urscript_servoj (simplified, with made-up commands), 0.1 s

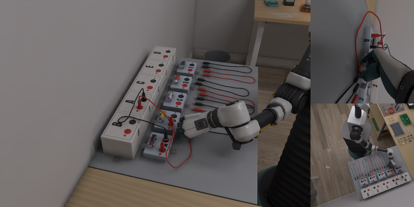R joints 27 -2 77 -50 -71 3, 551 -359 832, -18 -69 -70, 97 -25 0, 13, tips 14 27 125, 15 67 126, 6 44 74, -10 40 66, -22 39 59. Torso joints 314. Base. Camera 1112 161 1576, -49 -60 -63, -77 64 -2
servoj([0.4680, -0.0348, 1.3374, -0.8790, -1.2311, 0.0566])
rq_move(220)
set_thumb([0.014, 0.027, 0.125])
set_index([0.015, 0.067, 0.126])
set_middle([0.006, 0.044, 0.074])
set_ring([-0.010, 0.040, 0.066])
set_little([-0.022, 0.039, 0.059])
set_torso([0.314])
set_base([0.000, 0.000, 0.0000])

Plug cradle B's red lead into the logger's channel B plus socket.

servoj([0.4668, -0.0345, 1.3342, -0.8755, -1.2290, 0.0587])
rq_move(219)
set_thumb([0.015, 0.027, 0.124])
set_index([0.015, 0.067, 0.125])
set_middle([0.006, 0.044, 0.073])
set_ring([-0.010, 0.040, 0.065])
